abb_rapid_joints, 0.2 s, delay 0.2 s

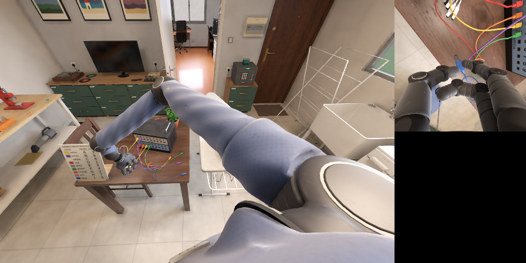R joints 86 2 -124 78 -65 -11 -128, 815 41 881, 20 -19 -96, 41 -88 26, 0, tips 0 -13 166, 15 12 176, -15 -25 119. Torso joints 915. Base. Camera 129 -46 1736, 61 -39 -69, -54 -84 0
MoveAbsJ [86.5,2.5,-123.6,78.0,-64.6,-10.6,-127.7], vmax, fine, tool0;
g_MoveTo 0.0;
Set_thumb [0.0,-12.6,166.2];
Set_index [15.2,11.7,175.6];
Set_middle [-15.2,-25.4,119.0];
Set_torso [915.3];
Set_base [0.0,0.0,0.0];

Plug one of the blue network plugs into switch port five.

MoveAbsJ [81.3,-2.4,-124.6,67.3,-61.2,-10.6,-134.7], vmax, fine, tool0;
Set_thumb [0.0,-5.9,162.7];
Set_index [15.2,-1.5,169.8];
Set_middle [-15.2,-24.9,118.8];
Set_torso [916.6];
